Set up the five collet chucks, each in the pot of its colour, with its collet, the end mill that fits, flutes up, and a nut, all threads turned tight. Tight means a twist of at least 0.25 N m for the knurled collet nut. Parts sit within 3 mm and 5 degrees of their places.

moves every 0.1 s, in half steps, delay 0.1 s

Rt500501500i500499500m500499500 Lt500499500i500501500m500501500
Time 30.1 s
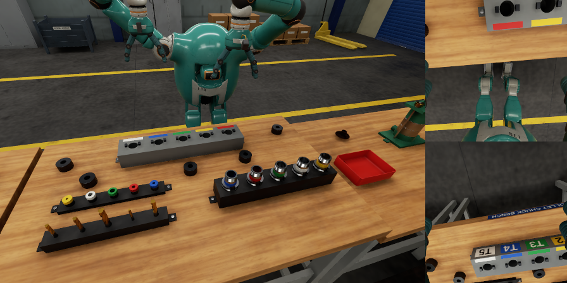C538 R438566467501600500599499512126t500425646i512574647m488574647e385521517 L525569434499600500401499488126t500575645i512426647m488426647e581524483

Rt500509500i500491500m500491500 Lt500491500i500509500m500509500
R500498500t500512500i500488500m500488500 L500498500t500488500i500512500m500512500
Rt500511499i500489499m500489499 Lt500489500i500511500m500511500
Rt500508499i500490499m500490499 Lt500492500i500511500m500511500
Rt500506500i500489500m500489500 Lt500494500i500511500m500511500
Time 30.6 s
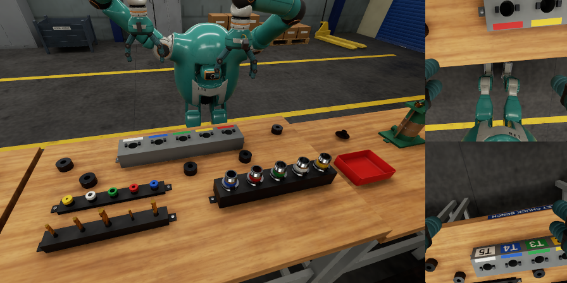C538 R438566467501600500599499512108t500437646i512562647m488562647e385521517 L525568434499600500401499488109t500564646i512438647m488438647e581524483

Rt500506500i500488500m500488500 Lt500494500i500511500m500511500
Rt500506500i500488500m500488500 Lt500494500i500511500m500511500
Rt500507500i500488500m500488500 Lt500493500i500511500m500511500
Rt500508500i500488500m500488500 Lt500492500i500511500m500511500 B502498501
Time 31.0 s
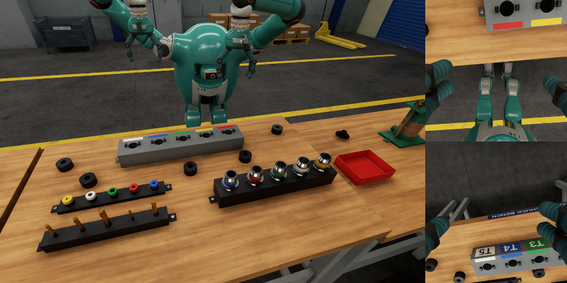C538 R438566467501600500599499512086t500445646i512548647m488548647e385521517 L525568434499600500401499488088t500556646i512451647m488451647e581524483

Rt500509500i500488500m500488500 Lt500492500i500511500m500511500 B506495502
Rt500509500i500488500m500488500 Lt500491500i500512500m500512500 B511490503
Rt500509500i500488500m500488500 Lt500491500i500510500m500510500 B516484505
Rt500509500i500489500m500489500 Lt500491500i500505500m500505500 B521480507
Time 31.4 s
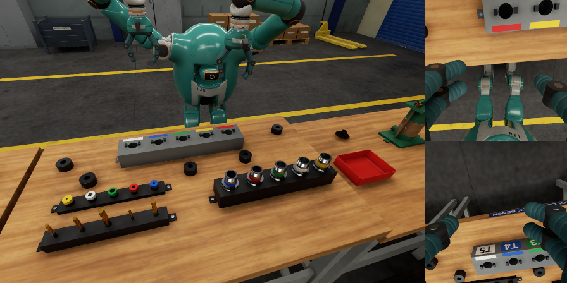C538 R437566464500600499599500512062t500455646i512534647m488534647e383521514 L525568432499600499401499487065t500546646i512464647m488464647e579524481

Rt500511500i500495500m500495500 Lt500489500i500504500m500504500 B525476509
Rt500512500i500496500m500496500 Lt500499499i500502499m500502499 B529472510
Rt500512500 Lt500491498i500509498m500509498 B532470511
Rt500504499i500496499m500496499 Lt500495500i500501500m500501500 B534468511
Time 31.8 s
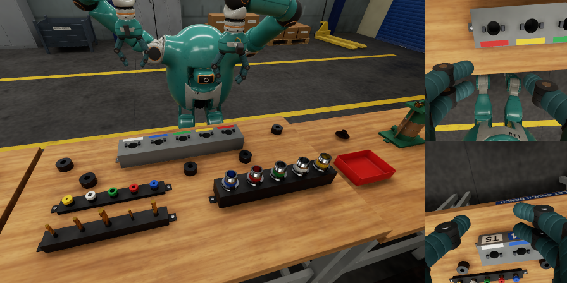C538 R430566448500600500599500515038t500469646i512524647m488524647e373521494 L518568418499600499401499484048t500536646i512471646m488471646e570524467

Rt500501500i500499500m500499500 Lt500495500 B536466512
Rt500504499i500497499m500497499 B537464513
Rt500514497i500491498m500491498 Lt500499500i500498500m500498500 B537464513
Rt500504500i500501500m500501500 B537465512
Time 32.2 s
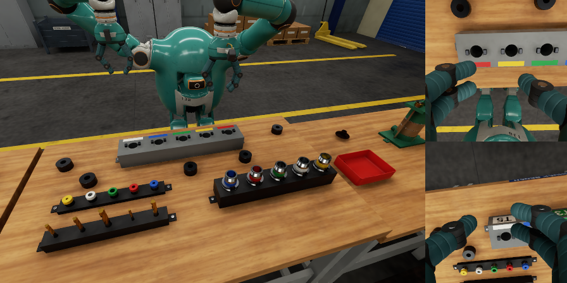C538 R422566430501600500598500518032t500473645i512522646m488522646e365521477 L511568403499600499402499481042t500531645i512472647m488472647e563524456

Rt500499501i500503501m500503501 B537466512
B535467512
B532469511
B529472510
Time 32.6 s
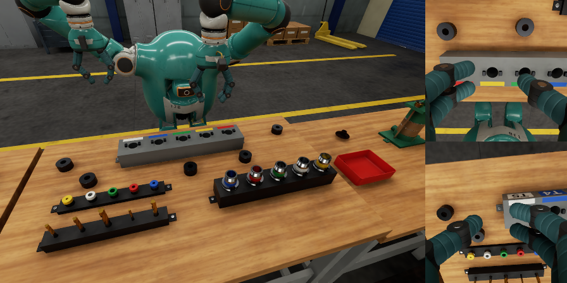C538 R414566409501600500598500522028t500477645i512522646m488522646e355521453 L504568385499600499403499477042t500530645i512471647m488471647e553524440

B526476508
B522480507
B517484506
B512488504
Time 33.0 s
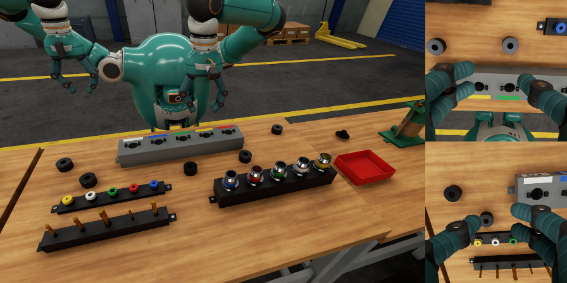C538 R408566393501600500597499525029t500476645i512522646m488522646e348521437 L499568372499600500403499475042t500530645i512471647m488471647e547524428

B507493502
hold
hold
hold
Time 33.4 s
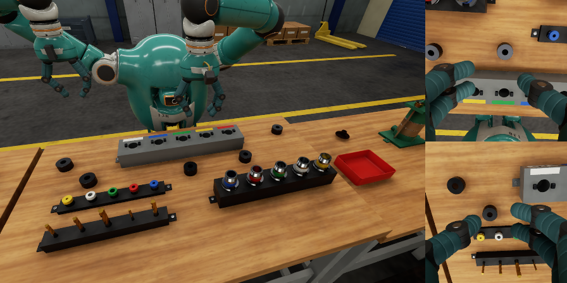C538 R407566389501600500597499526029t500476645i512522646m488522646e346521431 L497568368499600500403499474042t500530645i512471647m488471647e545524425

hold
hold
L511506487500496500500
L528514478500492500500
